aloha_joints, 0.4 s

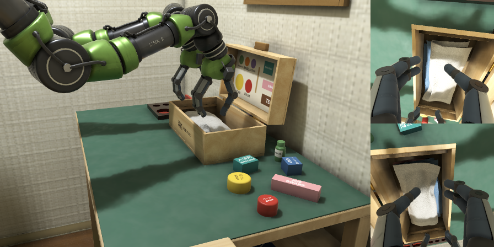R joints -15 28 80 -9 -75 -165, 657 -77 119, -11 0 -99, -99 0 11, 45, tips 0 -32 146, 12 30 147, -12 30 147. L joints -14 28 80 -8 -75 -166, 656 88 119, -11 0 -99, 99 0 -11, 45, tips 0 32 145, 12 -31 146, -12 -31 146. Torso joints 634. Base. Camera 293 -872 397, 32 88 -34, 94 -34 0
[-0.247, 0.481, 1.404, -0.143, -1.314, -2.897, 0.36, 0.000, 0.032, 0.145, 0.012, -0.031, 0.146, -0.012, -0.031, 0.146, -0.264, 0.489, 1.391, -0.149, -1.308, -2.881, 0.36, 0.000, -0.032, 0.146, 0.012, 0.030, 0.147, -0.012, 0.030, 0.147, 0.634, 0.000, 0.000, 0.000]

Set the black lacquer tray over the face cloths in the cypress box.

[-0.261, 0.423, 1.566, -0.168, -1.341, -2.896, 0.36, 0.000, 0.032, 0.145, 0.012, -0.031, 0.146, -0.012, -0.031, 0.146, -0.278, 0.429, 1.556, -0.174, -1.336, -2.879, 0.36, 0.000, -0.032, 0.146, 0.012, 0.030, 0.147, -0.012, 0.030, 0.147, 0.634, 0.000, 0.000, 0.000]
